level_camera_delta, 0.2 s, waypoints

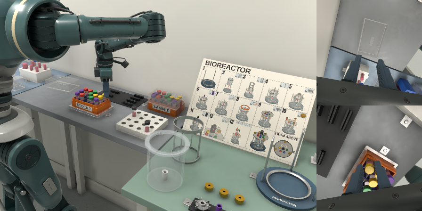R -204 491 1099, -1 100 0, 26 0 -97, 25. L -480 376 1356, 0 100 0, -35 0 -94, 34. Base. Camera 578, 2 44 90, 100 -5 0

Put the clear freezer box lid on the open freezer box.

R518472486500500500500 L500503500 B500500500
